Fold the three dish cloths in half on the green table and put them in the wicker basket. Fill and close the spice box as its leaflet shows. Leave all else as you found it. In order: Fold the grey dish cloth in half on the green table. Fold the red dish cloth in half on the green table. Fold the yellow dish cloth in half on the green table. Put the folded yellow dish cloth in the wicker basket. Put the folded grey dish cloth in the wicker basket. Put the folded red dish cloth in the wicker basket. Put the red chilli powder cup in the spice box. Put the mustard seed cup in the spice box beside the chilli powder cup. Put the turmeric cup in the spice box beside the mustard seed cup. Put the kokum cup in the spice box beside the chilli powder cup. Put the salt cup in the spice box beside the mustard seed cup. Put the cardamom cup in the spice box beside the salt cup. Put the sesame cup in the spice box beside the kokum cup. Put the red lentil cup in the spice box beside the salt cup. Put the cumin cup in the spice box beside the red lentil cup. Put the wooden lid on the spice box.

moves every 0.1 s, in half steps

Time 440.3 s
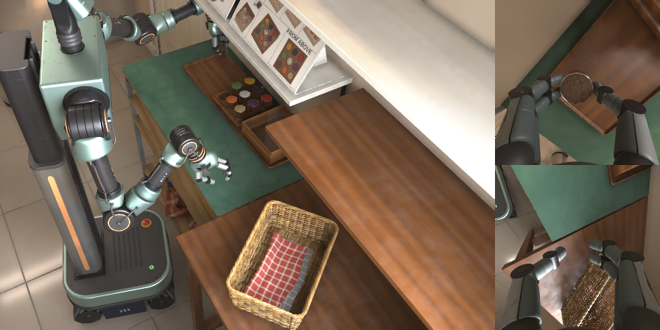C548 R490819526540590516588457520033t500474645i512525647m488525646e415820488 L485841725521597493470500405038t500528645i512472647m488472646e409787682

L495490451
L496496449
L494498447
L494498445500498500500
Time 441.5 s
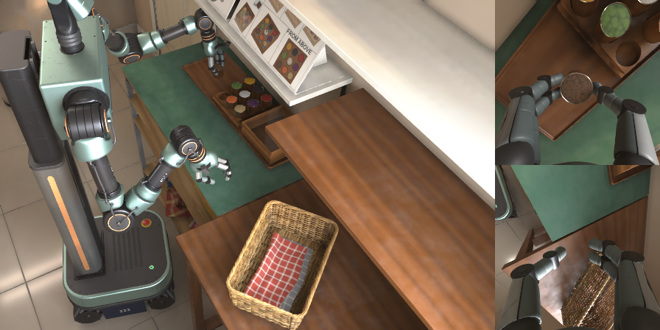C548 R490819526540590516588457520033t500474645i512525647m488525646e415820488 L482840692522597495474500403038t500528645i512472647m488472646e396803672

L502496448498498500500
L505496450
L509498451500496500500
L511498453500494500500
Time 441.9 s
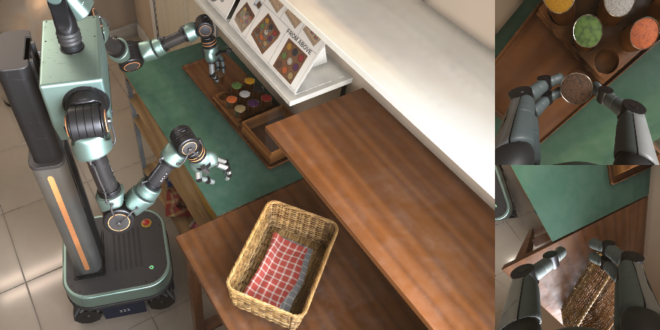C548 R490819526540590516588457520033t500474645i512525647m488525646e415820488 L483840680522597494476500403038t500528645i512472647m488472646e397808666

L513498455500494500500
L515498457500496500500
L515498457
L513498459500498500500
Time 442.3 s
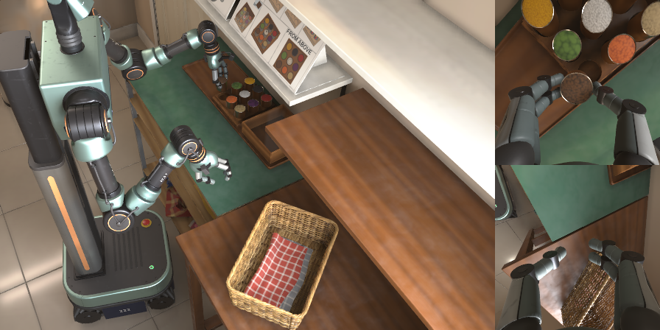C548 R490819526540590516588457520033t500474645i512525647m488525646e415820488 L487841670522597495479500402038t500528645i512472647m488472646e401811657

L510500465
L509504471
L506510479
L504516482
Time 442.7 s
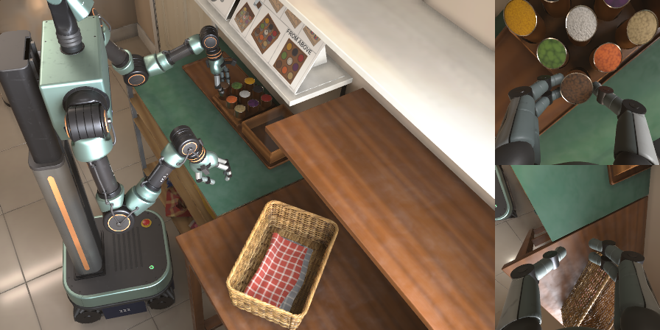C548 R490819526540590516588457520033t500474645i512525647m488525646e415820488 L489842665522597495480500402038t500528645i512472647m488472646e404813651

L501514490
hold
L498502500
L498506500
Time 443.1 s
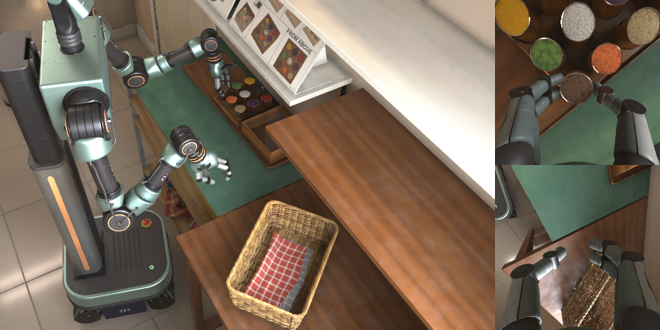C548 R490819526540590516588457520033t500474645i512525647m488525646e415820488 L489845663522597495480500402038t500528645i512472647m488472646e404814649

L498510500
L498510500
L498510500
L498508500
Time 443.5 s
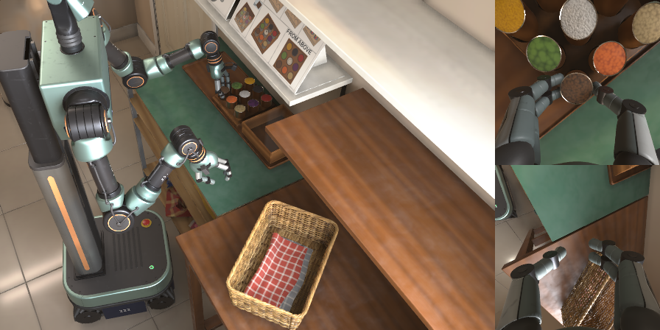C548 R490819526540590516588457520033t500474645i512525647m488525646e415820488 L489847664522597495480500402038t500528645i512472647m488472646e403814649

L498508500
L498506500
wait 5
L498500500
hold
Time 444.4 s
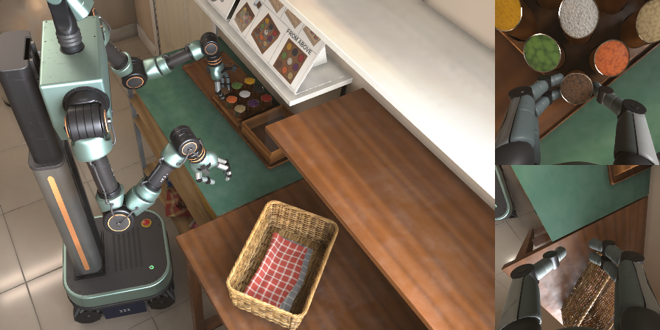C548 R490819525540590516588457520033t500474645i512525647m488525646e415820488 L489848664522597495480500402038t500528645i512472647m488472646e402814649

hold
Lt500491498i500508498m500507499
L500498502t500497499i500503499m500502499
Lt500501500i500499500m500499500
L498498500t500502500i500498500m500498500
Lt500503500i500497500m500497500
Lt500503500i500496500m500496500
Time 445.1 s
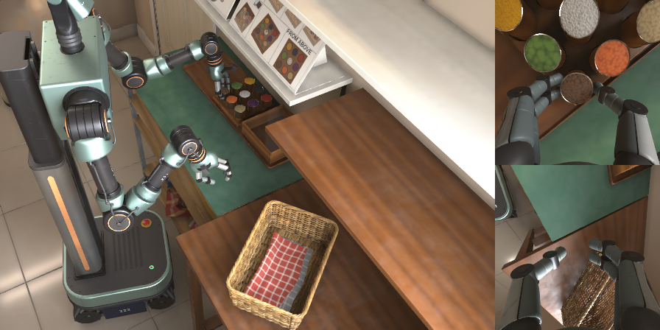C548 R490819526540590516588457520033t500474645i512525647m488525646e415820488 L489848664522597495480500402044t500531645i512470647m488470646e403814649

hold
Lt500502500
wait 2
L498494500t500501500
L498486500
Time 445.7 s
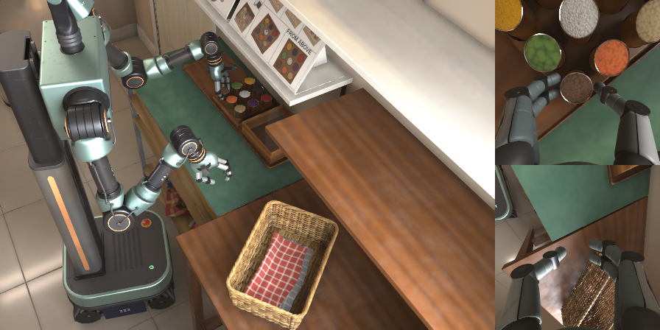C548 R490819526540590516588457520033t500474645i512525647m488525646e415820488 L489848664522597495480500402049t500534645i512467647m488467646e403814649

L500476500500498498500
L500468500
L508460497500492496500
L519460492499484492500
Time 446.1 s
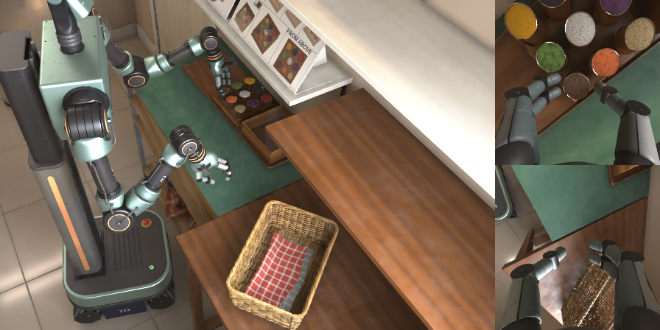C548 R490819526540590516588457520033t500474645i512525647m488525646e415820488 L491841663525597496484500401049t500534645i512467647m488467646e404813649

L525470489501478492500t500496499i500503499m500502500
L525480489503474492500t500499500i500501500m500501500
L529482489503472490500t500496500i500504500m500503500
L531484489503472490500t500501501i500500501m500500501
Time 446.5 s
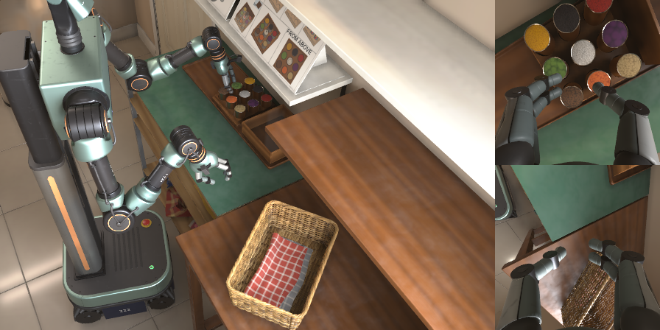C548 R490819525540590516588457520033t500474645i512525647m488525646e415820488 L498836661531595503504502400044t500531645i512470646m488469646e408813644

L531486489503472490500i500499500
L531488489503470490500
L533488490503470488500i500499500
L533490490503470488500
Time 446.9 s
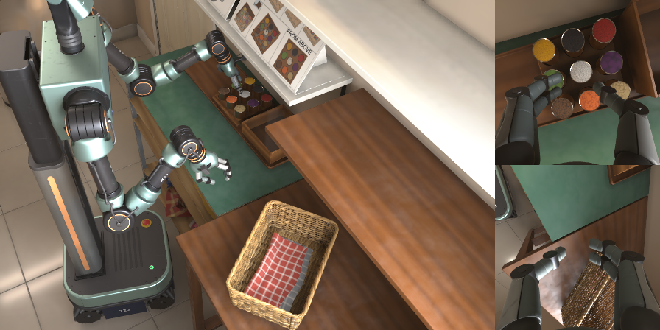C548 R490819525540590516588457520033t500474645i512525647m488525646e415820488 L505834659536592512526503403047t500533646i512468647m488468647e413813637

L533492490503470490500
L533492492503472490500
L533494492503472490500
L531496493503474490500
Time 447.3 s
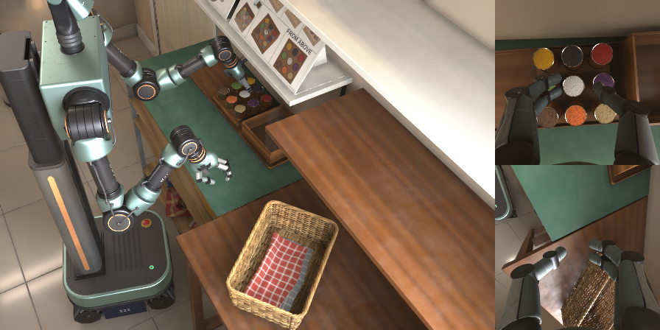C548 R490819525540590516588457520033t500474645i512525647m488525646e415820488 L513833658539589522546502411047t500533646i512468647m488468647e418811629

L529496493501476490500
L525496495501478492500
L521498494503482494500
L519496496503484494500
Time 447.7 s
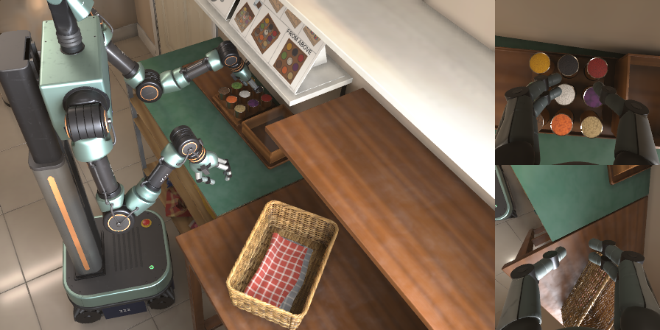C548 R490819525540590516588457520033t500474645i512525647m488525646e415820488 L518833657539587530559501419047t500533646i512468647m488468647e422809624

L510496497
L502498498
hold
hold
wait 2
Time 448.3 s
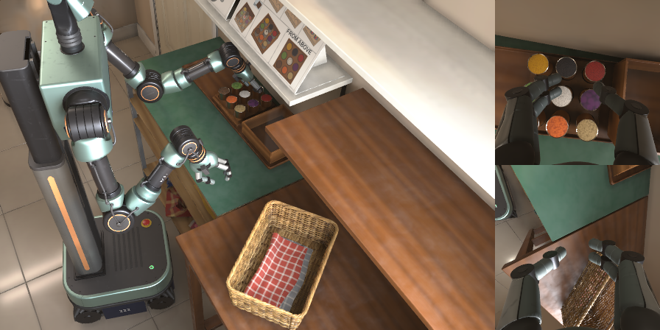C548 R490819525540590516588457520033t500474645i512525647m488525646e415820488 L520833656540587531561500421047t500533646i512468647m488468647e423808623

B501497495
B502490481
B504481463
B506474450
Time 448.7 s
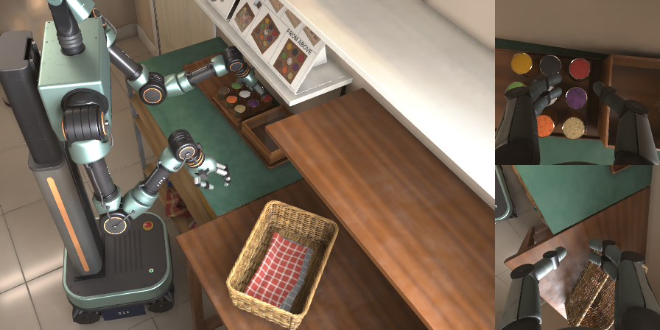C548 R490819517541590514589457516033t500474645i512525647m488525646e413820483 L526833646541587528557500418047t500533646i512468647m488468647e428808617

B507471445
B506475452
B504481465
B501492485
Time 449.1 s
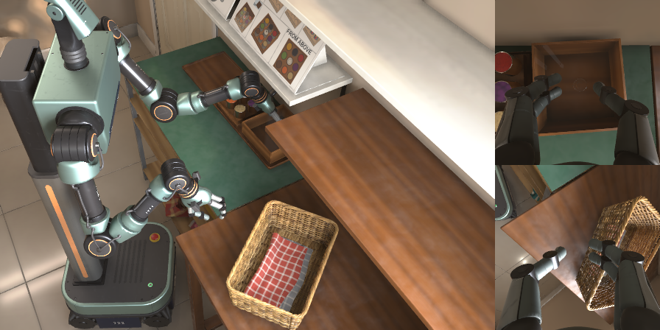C548 R488820490542590509590458503033t500474645i512525647m488525646e406820467 L541833613544587523545501411047t500533646i512468647m488468647e440808598

hold
hold
hold
hold
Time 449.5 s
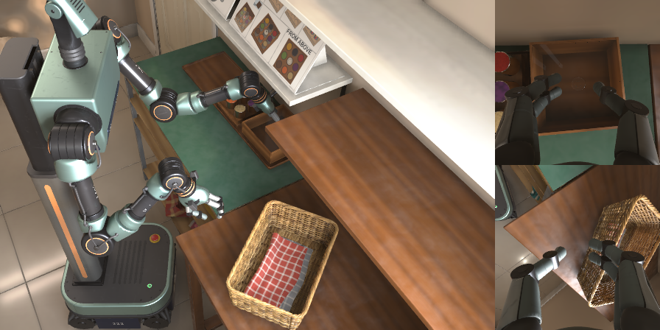C548 R486819489543590508590457503033t500474645i512525647m488525646e405820467 L541833612545587522544500410047t500533646i512468647m488468647e439808598

hold
hold
hold
hold
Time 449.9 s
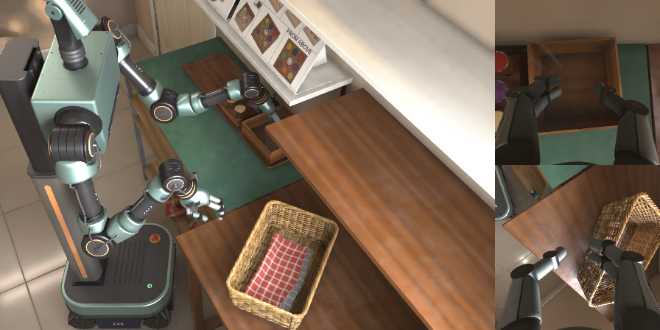C548 R487819488542590508590457502033t500474645i512525647m488525646e405820467 L541833611545587522544500410047t500533646i512468647m488468647e440808598

hold
L502508504498500502500t500499500m500501500
L505520507498498504500t500495499i500503499m500504499
L505526507498498504500t500498500i500503500m500503500
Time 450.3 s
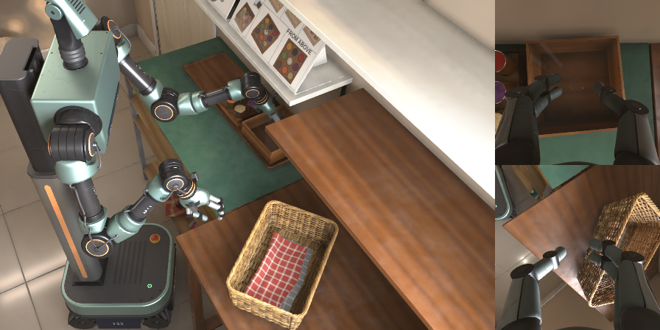C548 R487819488542590508590457502033t500474645i512525647m488525646e405820467 L542835611543588522545500411045t500531646i512469647m488469647e440808599

L502524504t500495499i500504499m500504499
L498524502t500501500i500501500m500501500
L496524500t500501500
L498514500500500500500m500499500
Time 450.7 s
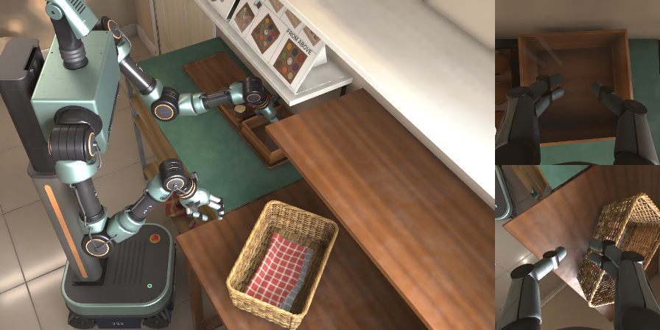C548 R487819488542590508590457502033t500474645i512525647m488525646e405820467 L542841612543588521545500411041t500530645i512471646m488472646e440808600

hold
hold
Lt500496500i500503500m500503500
Lt500497500i500502500m500502500
L498500500t500490498i500507499m500507499
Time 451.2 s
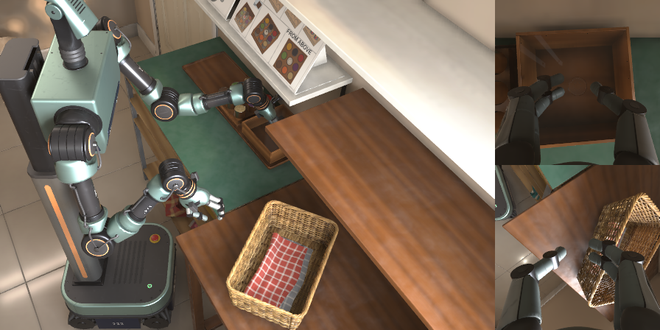C548 R487819488542590508590457502033t500474645i512525647m488525646e405820467 L542841612542588521545500411039t500528645i512472646m488472646e440808600

Lt500483495i500513497m500513497
Lt500480493i500516496m500517496
L498498500t500506502i500497501m500497501
Lt500511503i500494502
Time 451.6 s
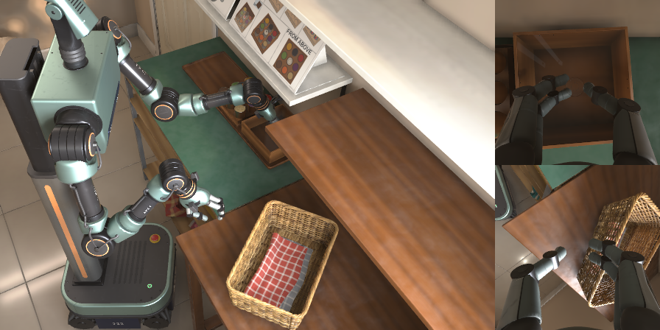C548 R487819488542590508590457502033t500474645i512525647m488525646e405820467 L542842612542588521545500411019t500518643i512480645m488483644e440808600

Lt500513503i500493502m500489502
Lt500505501i500497501m500494501
Lt500500501m500496501
Lt500495500i500505500m500502501
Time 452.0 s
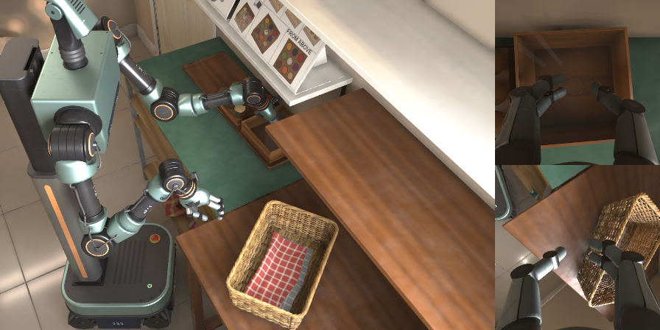C548 R487819488542590508590457502033t500474645i512525647m488525646e405820467 L542841612542588521545500411036t500527646i512474647m488475646e440808600

Lt500488500i500511500m500510501
Lt500494498i500505499m500504499
Lt500487495i500511497m500511497
L500500500t500482492i500515494m500515494
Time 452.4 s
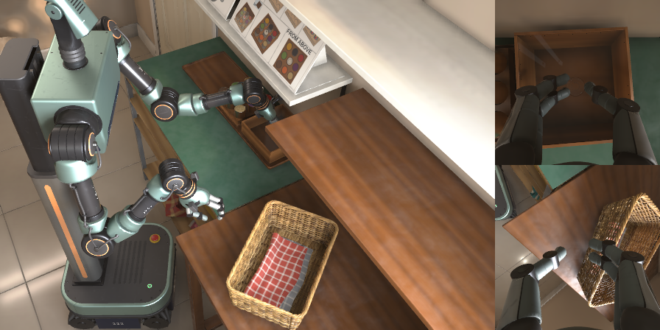C548 R487819488542590508590457502033t500474645i512525647m488525646e405820467 L542842612542588521545500411018t500518644i512481646m488483645e440808600

Lt500488495i500512496m500510497
Lt500492497i500510497m500504499
Lt500491496i500512496m500503499
Lm500504499
Lt500489496i500513496m500505499
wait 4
L498496500
hold
hold
L498492502
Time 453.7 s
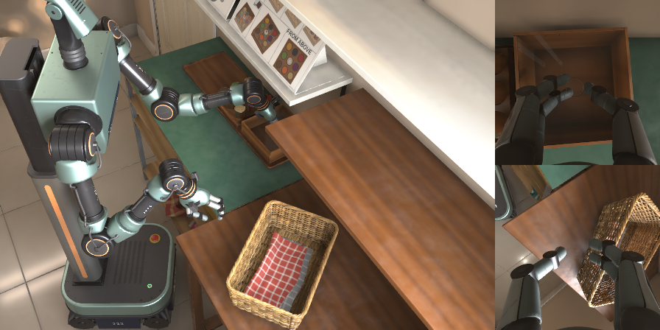C548 R487819488542590508590457502033t500474645i512525647m488525646e405820467 L542842612542588521545500411016t500517644i512481646m488486645e440808600

L498490502
L498486500i500514496m500506498
L498484500
L498482500
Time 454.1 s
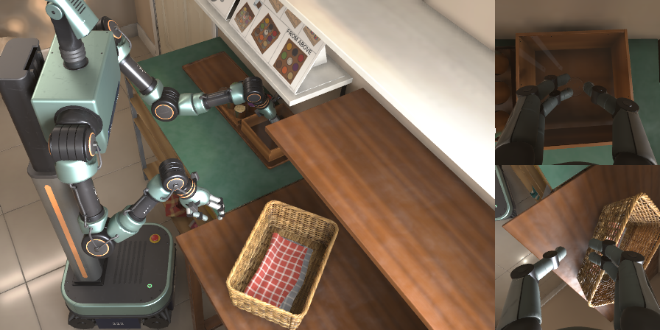C548 R487819488542590508590457502033t500474645i512525647m488525646e405820467 L542840612542588521545500411016t500517644i512481647m488486645e440808600

L496482500t500487495i500514495m500507497
L496484500t500485494i500516494m500509496
L498488500t500483493i500518493m500510496
Lt500482493m500511496
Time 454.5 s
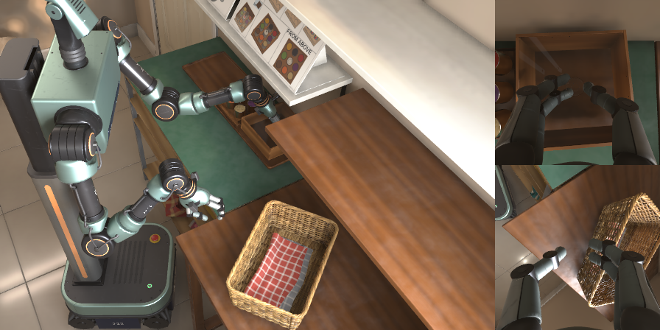C548 R487819488542590508590457502033t500474645i512525647m488525646e405820467 L542837612542588521545500411015t500516644i512482647m488486645e441808599

Li500519493
hold
hold
hold
L496490500
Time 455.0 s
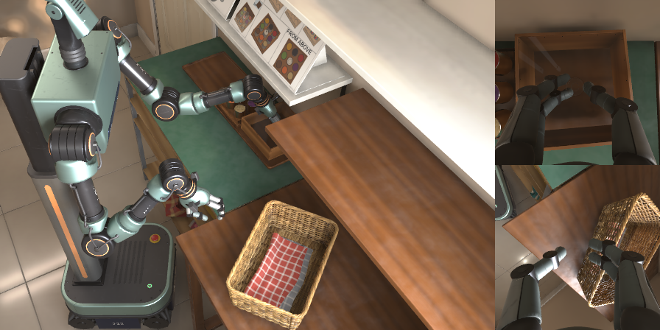C548 R487819488542590508590457502033t500474645i512525647m488525646e405820467 L542838612542588521545500411015t500516645i512482647m488486645e441808599

L494484499502498498500
L494478499503498494500
L494476499503498494500
L494474497503500494500
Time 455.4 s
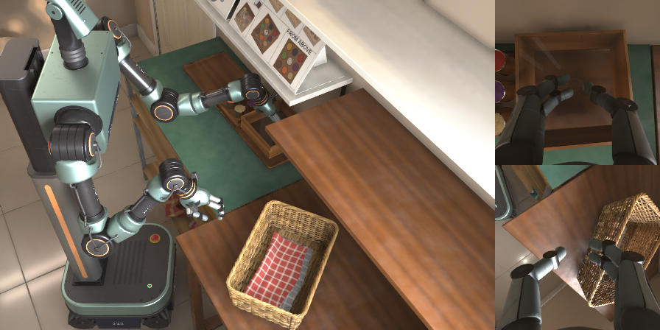C548 R487819488542590508590457502033t500474645i512525647m488525646e405820467 L542835612544587523546500411015t500516645i512482647m488486645e440808598

L494474497502500496500
L494476497
L494474497
L492476497
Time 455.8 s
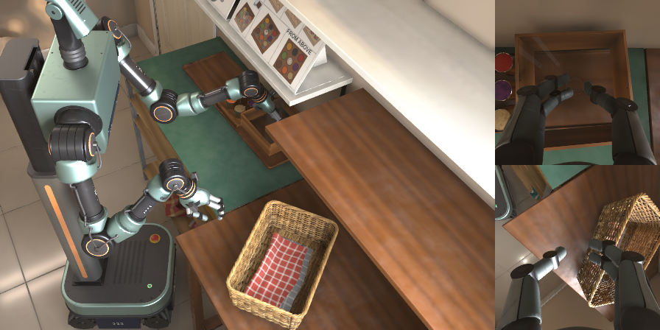C548 R487819488542590508590457502033t500474645i512525647m488525646e405820467 L541830611546586524546500411015t500516645i512482647m488486645e440808597

L492476499
L492480499
L494482497
hold
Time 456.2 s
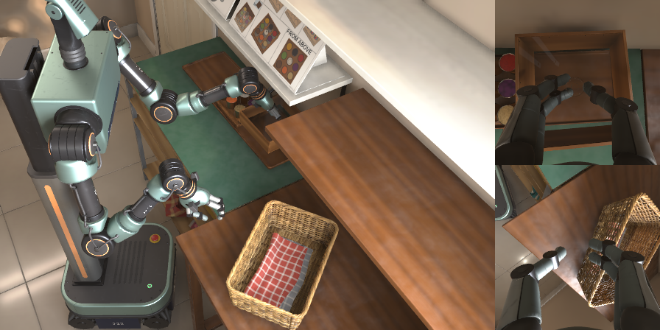C548 R487819488542590508590457502033t500474645i512525647m488525646e405820467 L540826610546586524546500411015t500516645i512482647m488486645e440807596

hold
hold
L491496509
L484494518
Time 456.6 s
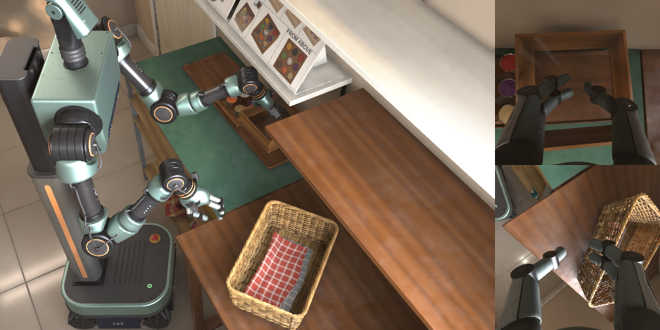C548 R487819488542590508590457502033t500474645i512525647m488525646e405820467 L540826611546586524546500411015t500516645i512482647m488486645e440808596

L479496524
L477496526
L477496528500500498500
L475496529
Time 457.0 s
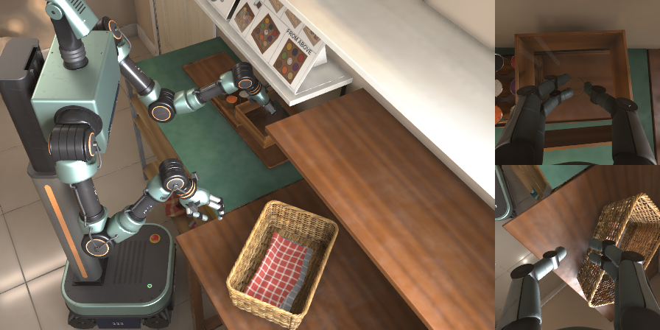C548 R487819488542590508590457502033t500474645i512525647m488525646e405820467 L536825616546585524546500411015t500516645i512482647m488486645e437810600

L472496533
L472496535
L472496535
L470496539
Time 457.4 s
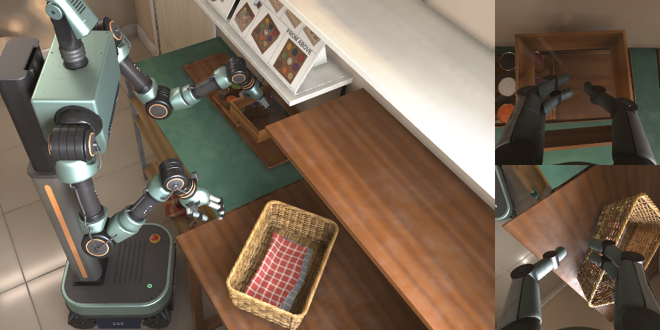C548 R487819488542590508590457502033t500474645i512525647m488525646e405820467 L530825624547585524546500411015t500516645i512482647m488486645e432813608

L469496541
L471496543
L473496541500502500500
L473496543
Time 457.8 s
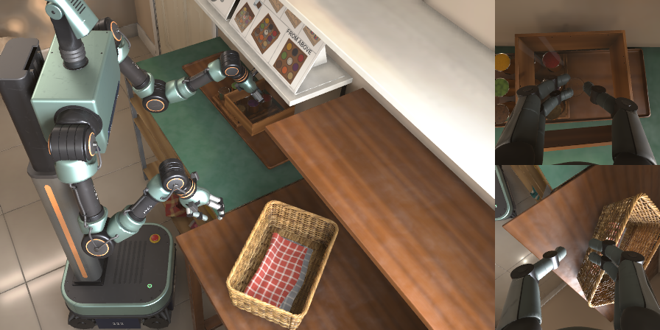C548 R487819488542590508590457502033t500474645i512525647m488525646e405820467 L524825633547585523545500411015t500516645i512482647m488487645e428815619

L473496543
L473496541
L475496542
L475496544
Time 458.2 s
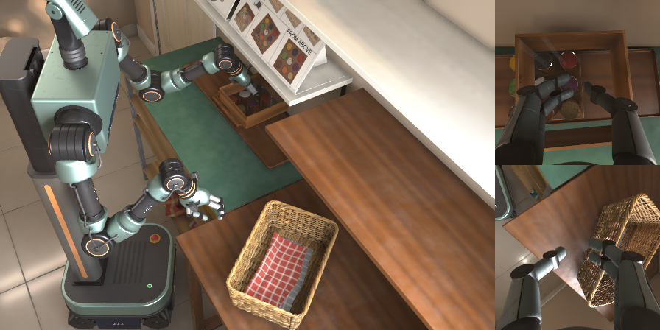C548 R487819488542590508590457502033t500474645i512525647m488525646e405820467 L519826642547585523545500411015t500516645i512482647m488486645e422814632

L476496540
L478496538
L480496536
L480496534
